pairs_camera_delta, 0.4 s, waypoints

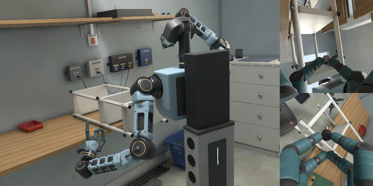R 150 -282 1543, -48 85 -21, -87 -48 1, 12, tips 19 -14 131, 19 14 131, -19 7 128, -19 -4 128. L -215 204 1378, 18 -68 70, -33 -72 -61, 112, tips 19 90 116, 19 -92 115, -19 -12 131, -19 13 130. Base. Camera 1346, -8 -97 -23

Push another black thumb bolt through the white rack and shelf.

R: position x=+0 y=-1 z=+0 rotation rx=-0.4 ry=+0.0 rz=+0.0 grip=-12 thumb thumb_x=+0 thumb_y=+10 thumb_z=-4 index index_x=+0 index_y=-18 index_z=-8 middle middle_x=+0 middle_y=-7 middle_z=-3 ring ring_x=+0 ring_y=+7 ring_z=-3 | L: position x=+5 y=+8 z=+0 rotation rx=-0.6 ry=+0.1 rz=+0.3 thumb thumb_x=+0 thumb_y=+2 thumb_z=-2 index index_x=+0 index_y=+0 index_z=+0 middle middle_x=+0 middle_y=+10 middle_z=-4 ring ring_x=+0 ring_y=-8 ring_z=-3 | base forward=+0 left=-1 turn_left=+0.0
